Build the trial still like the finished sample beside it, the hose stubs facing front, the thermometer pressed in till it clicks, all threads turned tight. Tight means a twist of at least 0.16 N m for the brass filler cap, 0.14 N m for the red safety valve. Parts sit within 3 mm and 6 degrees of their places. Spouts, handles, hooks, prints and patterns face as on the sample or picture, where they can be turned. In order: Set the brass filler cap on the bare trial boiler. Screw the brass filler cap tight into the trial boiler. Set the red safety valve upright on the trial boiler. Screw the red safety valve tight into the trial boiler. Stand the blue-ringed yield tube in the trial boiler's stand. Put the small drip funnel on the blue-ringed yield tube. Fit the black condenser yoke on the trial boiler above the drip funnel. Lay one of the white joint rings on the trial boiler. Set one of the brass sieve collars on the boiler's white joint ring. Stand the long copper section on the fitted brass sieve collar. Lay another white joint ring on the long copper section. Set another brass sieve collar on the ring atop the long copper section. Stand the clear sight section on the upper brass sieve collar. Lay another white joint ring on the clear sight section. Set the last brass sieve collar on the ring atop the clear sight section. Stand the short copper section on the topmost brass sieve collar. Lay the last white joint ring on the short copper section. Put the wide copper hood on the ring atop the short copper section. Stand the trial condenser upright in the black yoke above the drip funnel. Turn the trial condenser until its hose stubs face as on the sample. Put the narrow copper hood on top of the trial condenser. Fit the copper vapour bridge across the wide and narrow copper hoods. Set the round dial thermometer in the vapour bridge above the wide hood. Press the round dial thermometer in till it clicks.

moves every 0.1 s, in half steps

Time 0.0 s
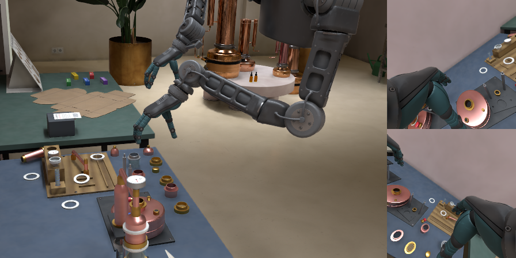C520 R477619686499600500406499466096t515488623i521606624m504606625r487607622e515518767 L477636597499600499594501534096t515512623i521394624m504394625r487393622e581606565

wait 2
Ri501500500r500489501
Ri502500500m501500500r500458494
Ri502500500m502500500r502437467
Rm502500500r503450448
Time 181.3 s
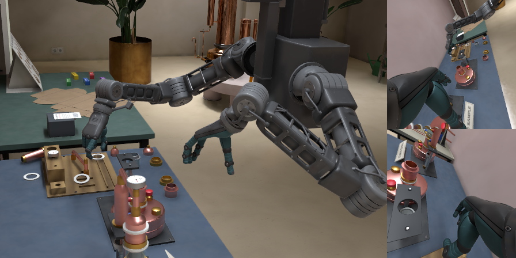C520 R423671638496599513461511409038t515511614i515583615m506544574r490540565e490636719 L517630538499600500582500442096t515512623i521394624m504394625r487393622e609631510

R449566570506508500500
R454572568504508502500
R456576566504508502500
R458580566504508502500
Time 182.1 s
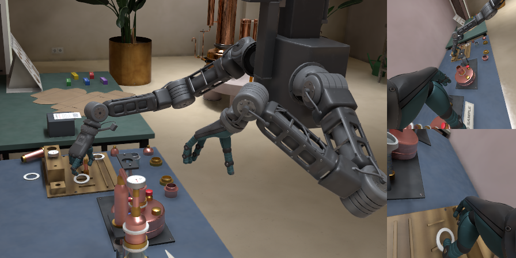C520 R405700665498598520452516414038t515511614i515583615m506544574r490540565e493638721 L517630538499600500582500442096t515512623i521394624m504394625r487393622e609631510

R483524527502502500500
R490510512
hold
hold
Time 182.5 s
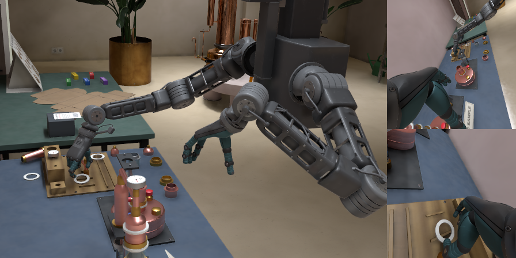C520 R403703668498598521451517414038t515511614i515583615m506544574r490540565e492638720 L517630538499600500582500442096t515512623i521394624m504394625r487393622e609631510

hold
R500508500504500502500
R500516500506500504500
R502526500506500504500
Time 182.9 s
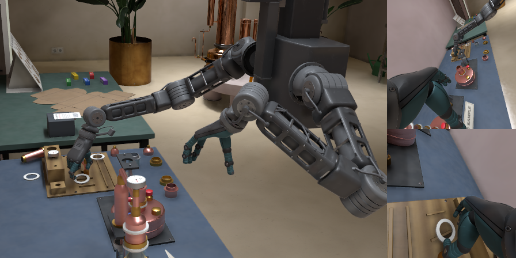C520 R403705668496597523451519415038t515511614i515583615m506544574r490540565e493639719 L517630538499600500582500442096t515512623i521394624m504394625r487393622e609631510

R500530502504500504500
R500530504
R500522504t500504496i501495493
R500516504t501505494
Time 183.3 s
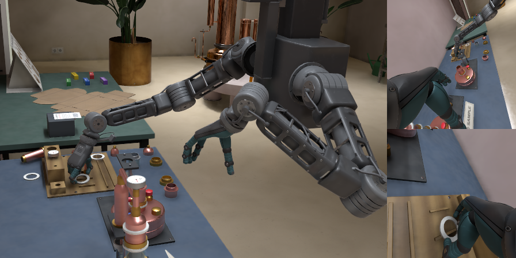C520 R403711669495597524451519415034t515513611i516580611m506544574r490540565e493640718 L517630538499600500582500442096t515512623i521394624m504394625r487393622e609631510

R500514504t501505494i501495494
Rt501503496i501496498
Rt499504502i500494500m500500499
Rt499511501i501488498m500500497r500500497
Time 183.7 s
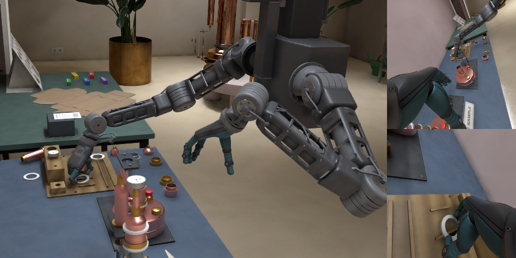C520 R403712669495597524451519415032t516514609i516578608m506544574r490540565e493640717 L517630538499600500582500442096t515512623i521394624m504394625r487393622e609631510

R502502500t500517499i502483496
R502498500t501519497m500500497r500500497
R502492500t502516493i502487495m500500497r500500497
R500476498t502507494i501495498m500500497r500500497
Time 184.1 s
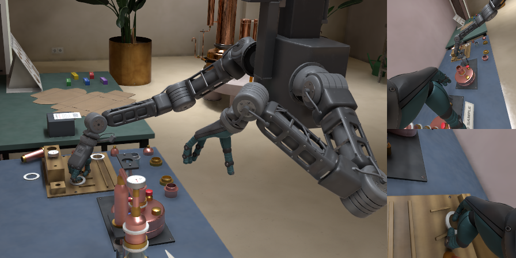C520 R403710669495597524451519415006t517532605i519562603m506544569r490540561e493640718 L517630538500600500582500442096t515512623i521394624m504394625r487393622e609631510

R498466500t501506495i501494499m500500497r500500497e495486516
R500470500t500492502i499500505m500500506r500500506
R500484500t500496503i499500505
Rt500499503i500499503
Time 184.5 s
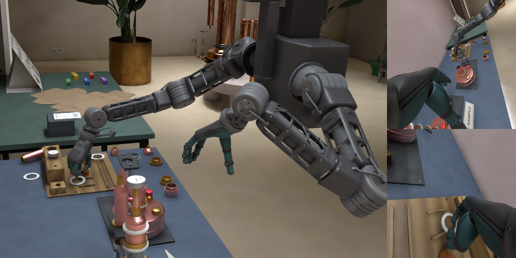C520 R403706669495597525451519415007t518530606i518561608m506543574r490540566e493638720 L517630538499600500582500442096t515512623i521394624m504394625r487393622e609631510

Rt500502501i500496501
Rt500504500i500495500
Rt500504500i500495500
R500498500t499491500i498514499
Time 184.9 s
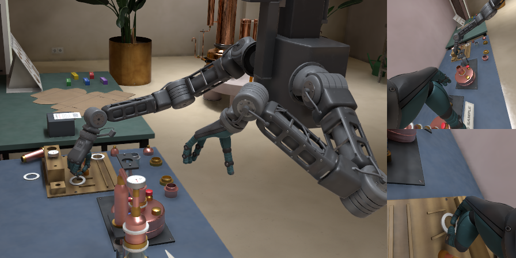C520 R403706669495597525451519415000t518534606i519556608m506543574r490540566e493638720 L517630538499600500582500442096t515512623i521394624m504394625r487393622e609631510

R500494500t497481505i496526506
R500492500t496479507i497525506
R500490500t497486506i498513505
R500492500
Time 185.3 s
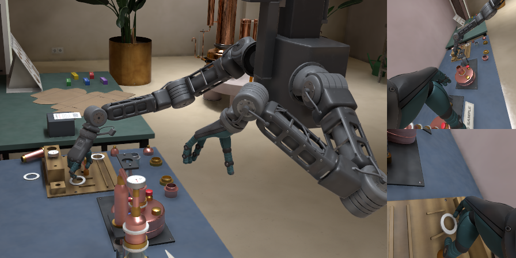C520 R403704669495597525451519415036t514512613i515583614m506544575r490540566e493638721 L517630538499600500582500442096t515512623i521394624m504394625r487393622e609631510

hold
Rt500499500
Rt501500500
hold
Rt501500500
hold
R500500498500504500500
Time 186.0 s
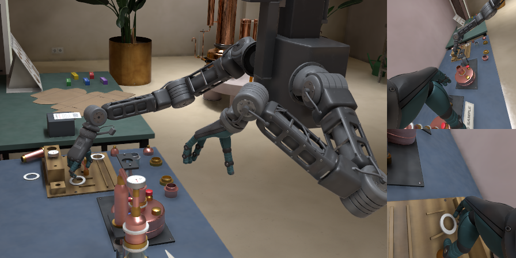C520 R403704669495597525451519415037t515511614i515583615m506544575r490540566e493638721 L517630538499600500582500442096t515512623i521394624m504394625r487393622e609631510

R498500496498512502500
R496500494496522502500
R494500492494528502500
R492500490494532502500
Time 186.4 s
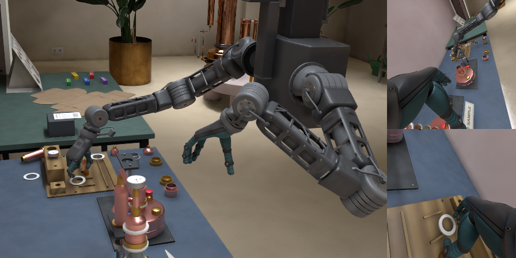C520 R402704668497597523439516422037t515511614i515583615m506544575r490540566e493639721 L517630538499600500582500442096t515512623i521394624m504394625r487393622e609631510

R492500490494534504500
R492500490494536504500
R494500492496536502500
R492500492496532502500
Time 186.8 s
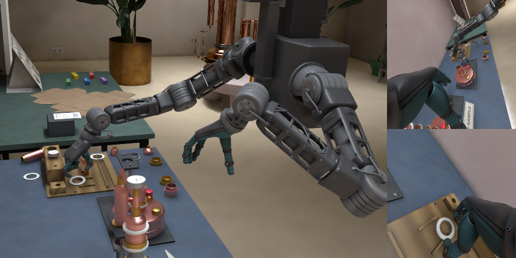C520 R401704666500598519422512439037t515511614i515583615m506544575r490540566e494641719 L517630538499600500582500442096t515512623i521394624m504394625r487393622e609631510

R494500492496528502500
R496500494496520502500
hold
hold
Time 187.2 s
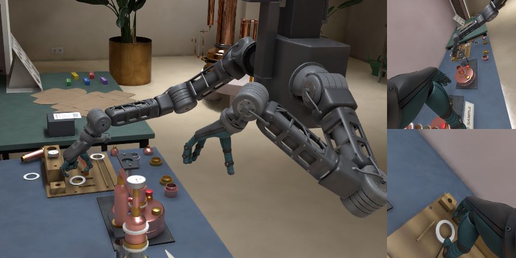C520 R400704664502599516413510451037t515511614i515583615m506543575r490540566e495642718 L517630538500600500582500442096t515512623i521394624m504394625r487393622e609631510

hold
hold
R498508500504500500500
R498518502508500500500
R498526502508500500500
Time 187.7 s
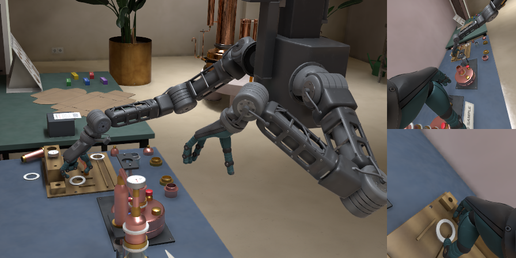C520 R400705665502598519414511451037t515511614i515583615m506543574r490540566e494642717 L517630538499600500582500442096t515512623i521394624m504394625r487393622e609631510

R498530502506500500500m500501500
R498526504
R498522504t501503495i501496493
R498518504t501505494
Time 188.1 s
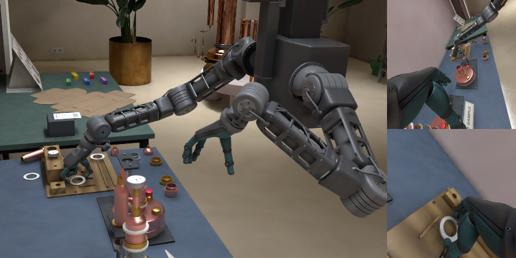C520 R400710666501598522414512451036t515512613i515581613m506544574r490540566e495643715 L517630538500600500582500442096t515512623i521394624m504394625r487393622e609631510

R498516504t501504494i501496494m500500501
Rt500502499i501496499
Rt500503500i500496500
Rt500505500i501495500m500500498r500500498
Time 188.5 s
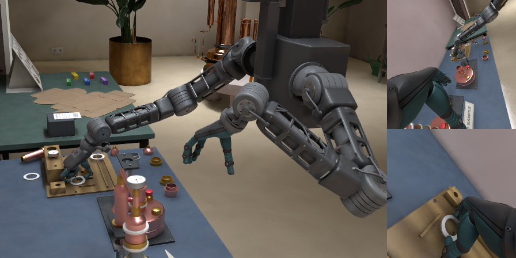C520 R400712666501598522414512451032t516514608i516579608m506543574r490540566e495643714 L517630538499600500582500442096t515512623i521394624m504394625r487393622e609631510

R500502500r500500497
R500498500m500500498
R500490498m500500498
R500478498
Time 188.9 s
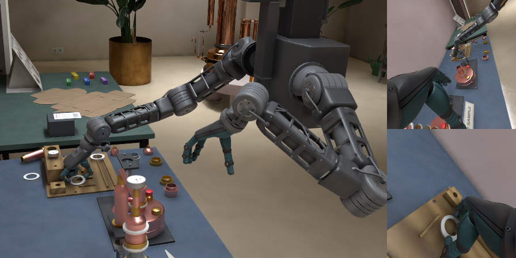C520 R400711666501598522414512451032t516514609i516579608m506543571r490540564e495643714 L517630538499600500582500442096t515512623i521394624m504394625r487393622e609631510

R500466498t500506499i500494499r500501498
R500466500t500507498m500500499
R500470502t500508498i500493498m500501498
R500482502
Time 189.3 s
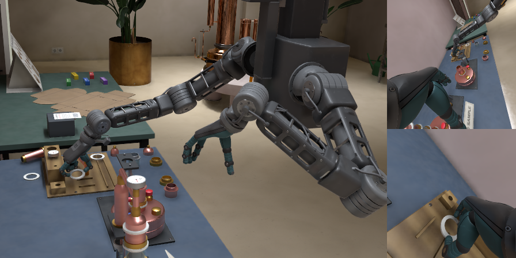C520 R400704666501598522414512451032t516514608i516579609m506544569r490541562e494642717 L517630538499600500582500442096t515512623i521394624m504394625r487393622e609631510

R500492500t500509498i501491497m500500498r500500499
hold
Rt500510498i501490497r500500498
R500498498
R506492492t500512498i502488497m500501499
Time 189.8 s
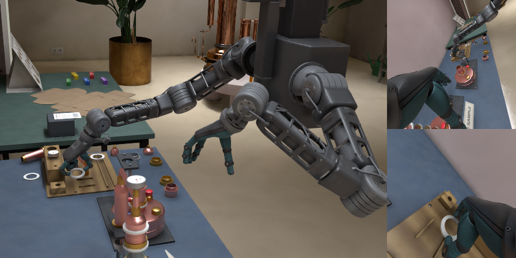C520 R400704666502598522414512451032t516514609i516579608m506544568r490541560e494642717 L517630538499600500582500442096t515512623i521394624m504394625r487393622e609631510

R513482480498496500500
R527464463496492500500t500513497i502487496m500500498r500501499
R536448447496490498500
R544436432496488498500t501515497i502486496r500501498e496494504
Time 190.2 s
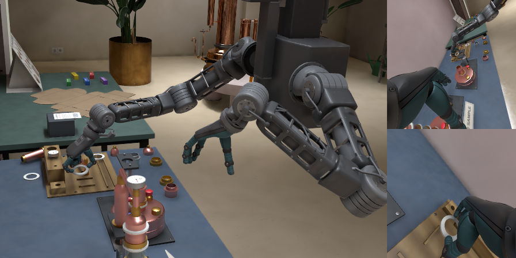C520 R406695657501598519416511446032t516514609i516579608m506544566r490542559e495642718 L517630538499600500582500442096t515512623i521394624m504394625r487393622e609631510

R543432422494486498500e492492496
R545430418494484498500t501516496i502485495m500501499
R547430418494484498500
R551432418494484498500t500518495i502483494m500501498r499500499
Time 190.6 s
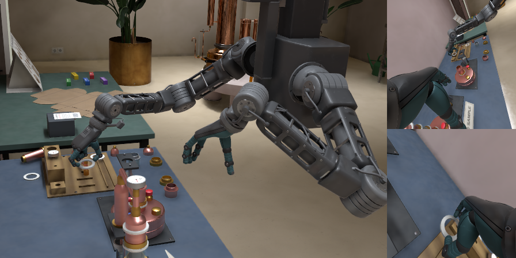C520 R415681640499599516423509437033t516515609i516579608m506545565r490542557e493641716 L517630538499600500582500442096t515512623i521394624m504394625r487393622e609631510

R555436420492482496500
R561440420492482496500
R565446422492482498500
R573456421492482498500
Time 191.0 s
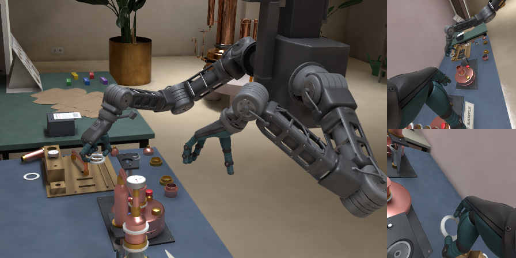C520 R428669624499599510432507427033t516515609i516579608m506545563r489542557e492641711 L517630538499600500582500442096t515512623i521394624m504394625r487393622e609631510

R579466423492482496500
R583476423492482496500
R585486423494482498500
R587494425494484498500
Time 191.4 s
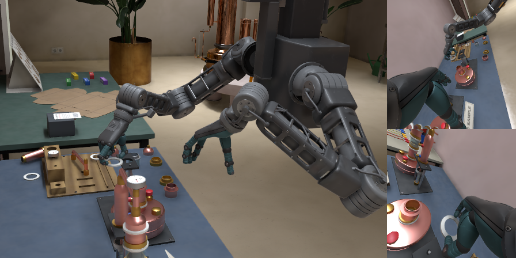C520 R445665607500600505442504419033t516515609i516579608m506545563r489542557e492643705 L517630538499600500582500442096t515512623i521394624m504394625r487393622e609631510

R589502425494486498500
R584506431496490498500
R574506437496492498500
R552504454496494498500e505506474
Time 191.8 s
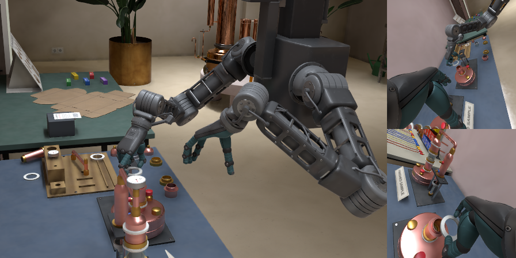C520 R461666593501600502447502415033t516515609i516579608m506545563r489542557e495647697 L517630538500600500582500442096t515512623i521394624m504394625r487393622e609631510

R533504471
R516500487500498500500
R506500496
hold
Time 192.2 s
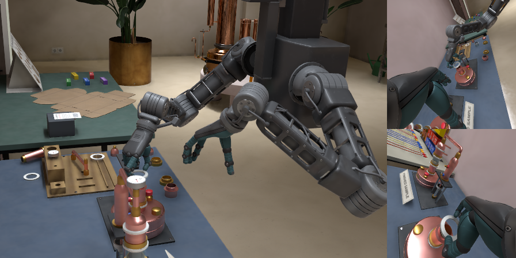C520 R464666591501600502449502414033t516515609i516579608m506545563r489542557e495647694 L517630538499600500582500442096t515512623i521394624m504394625r487393622e609631510

hold
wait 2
R500512500
R500524500500500498500
R500530502
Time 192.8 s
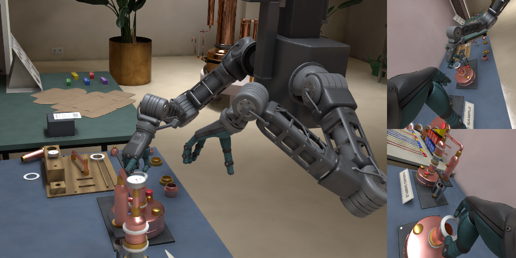C520 R464669591501600502449502414033t516515609i516579608m506545563r489542557e496648695 L517630538499600500582500442096t515512623i521394624m504394625r487393622e609631510

R500528502
R500524502
R500522500
R500518500
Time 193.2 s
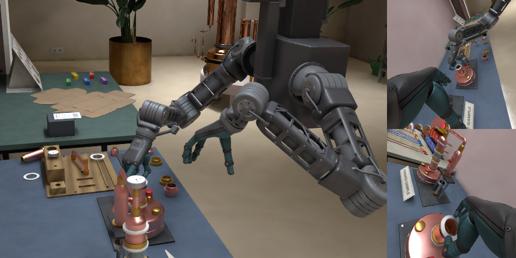C520 R464674591502600502449502414033t516515609i516579608m506545563r489542557e498649696 L517630538499600500582500442096t515512623i521394624m504394625r487393622e609631510

R500518500
R500512500
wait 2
Rt500510498i501491498
Rt500501500i500499500
Rt499499503i499502504
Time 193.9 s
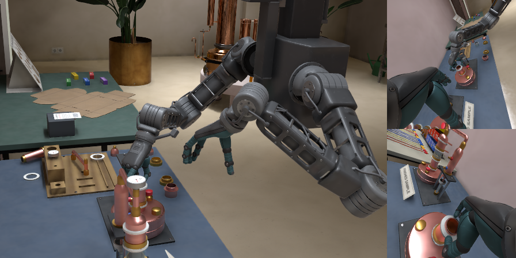C520 R464676591501600501449502414033t516514609i516579609m506545563r489542557e498650696 L517630538499600500582500442096t515512623i521394624m504394625r487393622e609631510

Rt499497507i499505507
Rt499496508i499505507
Rt500497505i500503504
Ri500502503m500499502r500499502
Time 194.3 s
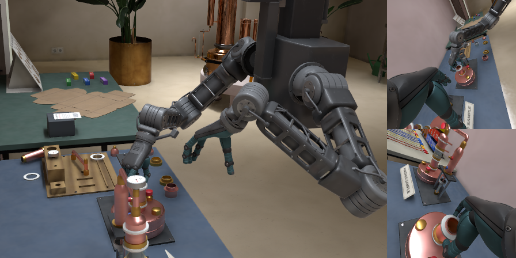C520 R464676591502600502449502414040t515510617i515585616m506545564r489542557e498650696 L517630538499600500582500442096t515512623i521394624m504394625r487393622e609631510

Rt500499500m500499505r500499505
R500494500t500499500m500498507r501499505
R500486500m500499507r501499506
R500472500t500499500m500500505r500499505
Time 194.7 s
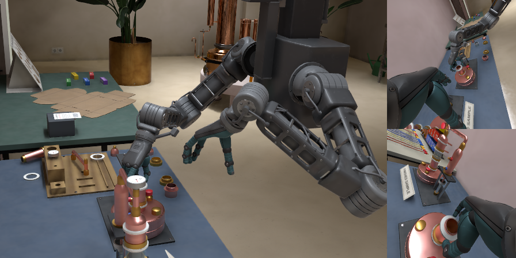C520 R464675591502600502449502414041t515509617i514586618m506543572r490541563e498650696 L517630538499600500582500442096t515512623i521394624m504394625r487393622e609631510

R500458500m500501503
R500454500
R498464500m500500501
R498478500
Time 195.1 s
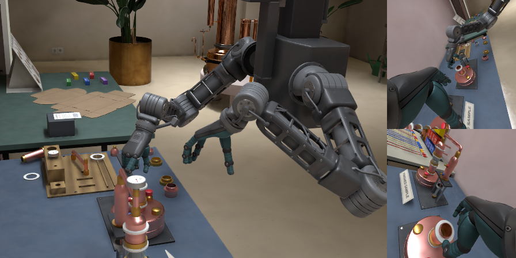C520 R464667591502600501449502414042t515509617i514586618m506544574r490540566e496647695 L517630538499600500582500442096t515512623i521394624m504394625r487393622e609631510

hold
hold
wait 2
Rt500498502i501502503m500500505
Rt501492505i504509506m499504522
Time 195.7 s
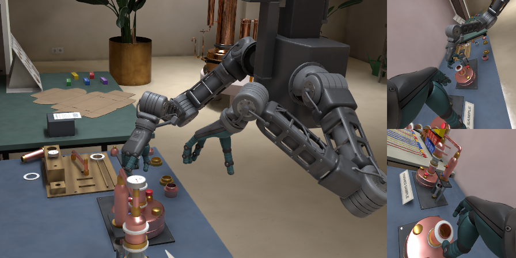C520 R464666591502600502449502414044t515507618i515588620m506543578r490540566e495647694 L517630538499600500582500442096t515512623i521394624m504394625r487393622e609631510

Rt501485506i505515506m499527543
Rt501484504i506515503m500552544
Rt500488501i506509501m501555526
Rt499494499m501534506
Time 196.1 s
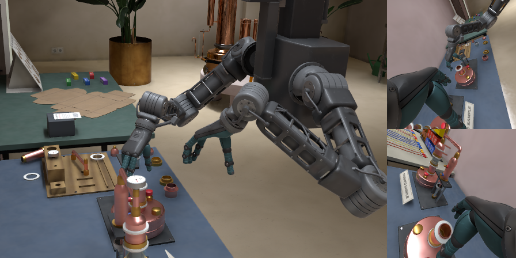C520 R464666591502600502449502414096t516489623i523605624m506597626r490540566e495647694 L517630538499600500582500442096t515512623i521394624m504394625r487393622e609631510

Rm501516499
hold
hold
Ri500502499
hold
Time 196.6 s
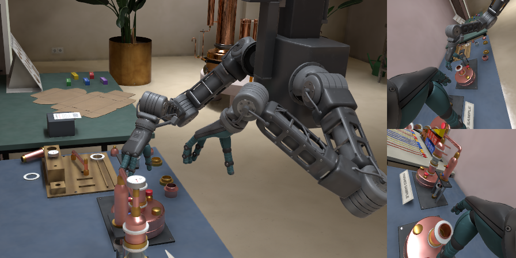C520 R464666591502600502449502414096t515488623i524603625m506606625r490540566e495647694 L517630538499600500582500442096t515512623i521394624m504394625r487393622e609631510

Rt500502501i500499500m500498500
R504498506t500517501i500490500m500488500
R509496518500502500500m500487500
R517494537500504502500t500513500i500493499m500488500
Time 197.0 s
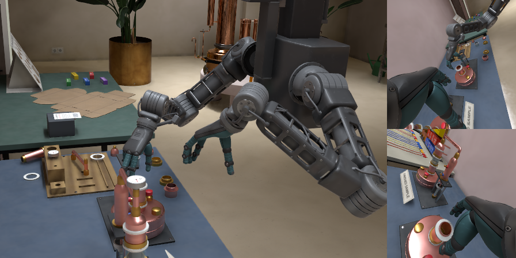C520 R465665593501600501448502415075t516503624i523592626m506594625r490540566e496647696 L517630538499600500582500442096t515512623i521394624m504394625r487393622e609631510

R532492557500508502500i500494499m500495500
R549496572500510500500t500503500i500496500m500495500
R563502580500510500500i500501500m500499500
R565518582500510500500t500508500i500499500m500497500
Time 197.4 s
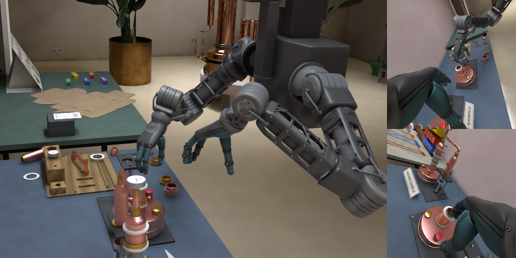C520 R476665608500600501442501418068t515507624i523590626m506589625r490540566e500650709 L517630538499600500582500442096t515512623i521394624m504394625r487393622e609631510

R561534582500512500500t500501500i501500500m500499500
R545550582500514500500t500507500i500496500m500496500r500500499
R527560583500514500500t500497500i500498500m500498500r501500500
R509566586500512500500m500499500
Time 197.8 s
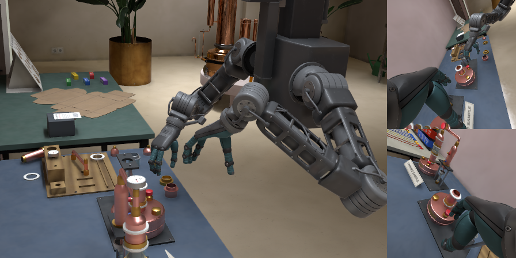C520 R484675625500600500435500424061t515510624i524587625m506586625r490540565e511652728 L517630538499600500582500442096t515512623i521394624m504394625r487393622e609631510

R495568586500512500500r500500501
R485566589500512500500
R481562589500510500500e533448585
R483556593500510500500e529438581
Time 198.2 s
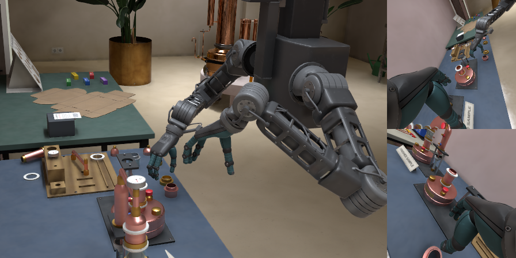C520 R481689643500600500430500429064t515508624i524587625m506586625r490540566e520644747 L517630538499600500582500442096t515512623i521394624m504394625r487393622e609631510

R485552595500510500500e529434575
R492550598500510500500e529428569
R498548600500510500500e524420565
R505540596500508502500e518416555
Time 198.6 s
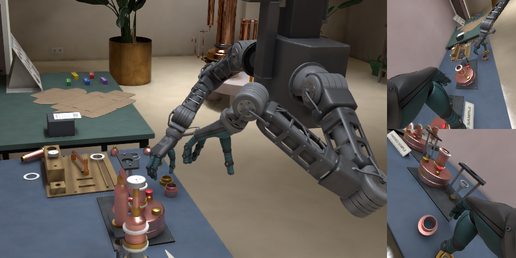C520 R480698664500600500425500434064t515508624i524587625m506586625r490540566e526629762 L517630538499600500582500442096t515512623i521394624m504394625r487393622e609632510

R513534586500508502500
R518524565
R518516543502504500500
R511508522
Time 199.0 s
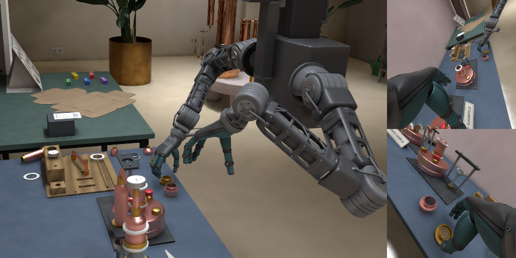C520 R483703676499600500423499437064t515508624i524587625m506586625r490540566e528616769 L517630538499600500582500442096t515512623i521394624m504394625r487393622e609632510

R502504508
hold
hold
hold
R500508500
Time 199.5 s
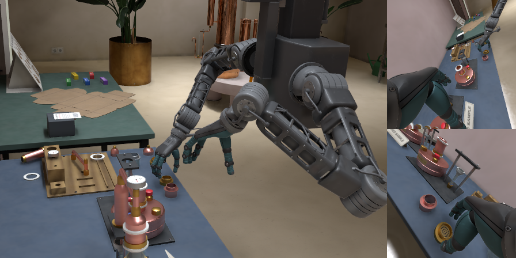C520 R483703676499600501423499437064t515508624i524587625m506586625r490540566e528615769 L517630538499600500582500442096t515512623i521394624m504394625r487393622e609631510

R500516502
R502528502
R502534500500500498500t500501500
R502532500t500506500i500498500m500497500r500500499
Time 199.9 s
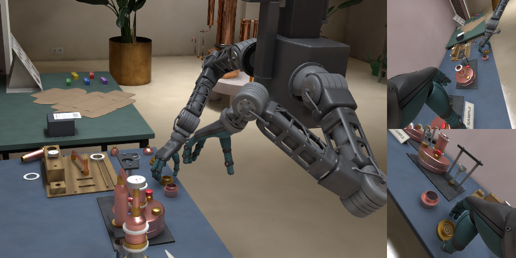C520 R483708677499600501423500437064t515508624i524587625m506586625r490540566e530619768 L517630538499600500582500442096t515512623i521394624m504394625r487393622e609631510

R500524500t500502500i500497500r501500500
Rt500507500i500497500m500497500r500500499
Rt500499500i500499500m500499500r500500501
hold
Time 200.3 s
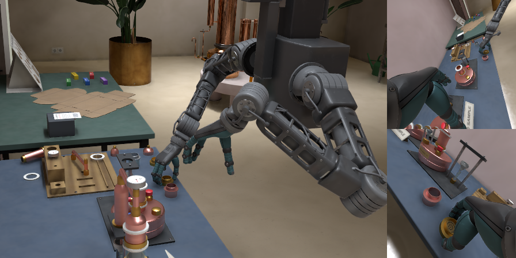C520 R483711677500600501423500437057t515512624i523584625m506583625r490540566e531621768 L517630538499600500582500442096t515512623i521394624m504394625r487393622e609631510

Rt500504500i500495500m500495500
Rt500505500
Ri500495500m500495500
Rt500499500i500495500m501500500
Rt500504500i500498500m500498500r500500499
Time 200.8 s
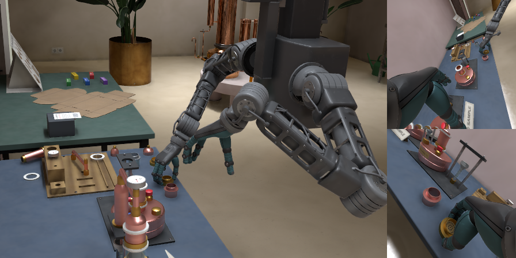C520 R483711677500600501423500437051t515514624i524578626m507580625r490540567e530621768 L517630538499600500582500442096t515512623i521394624m504394625r487393622e609631510

Rt500511499i500496500m500495499r500500497
Rt501518497i499494499m499492498
Rt501518497i499493499r500500497
Rt501518497i499490499m500490498r500500497
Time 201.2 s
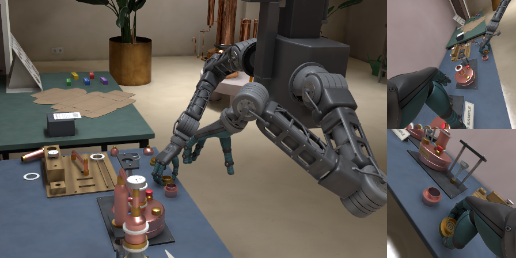C520 R483711677500600501423500437047t515517624i524578626m506579625r490540563e530621768 L517630538499600500582500442096t515512623i521394624m504394625r487393622e609631510

Rr500500497
Rr500500497
Rr500500497
R500498500
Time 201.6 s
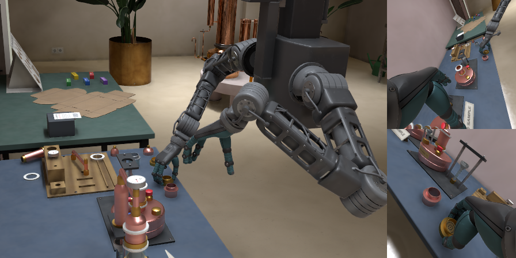C520 R483711677500600501423500437047t515516624i524578626m506578625r490540559e530621768 L517630538499600500582500442096t515512623i521394624m504394625r487393622e609631510

R500490500m500491498r500501497
R500480500
R498468500
R498466500r500501499
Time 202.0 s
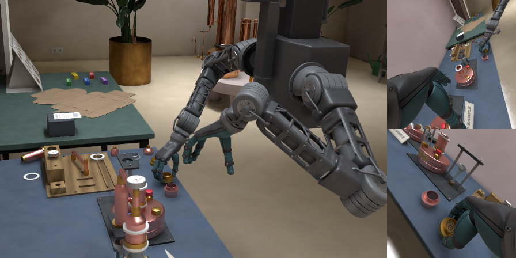C520 R483707677499600501423500437047t515516624i524578626m506578625r490541557e529618769 L517630538499600500582500442096t515512623i521394624m504394625r487393622e609631510

R500472500
R502484500
hold
R500498500
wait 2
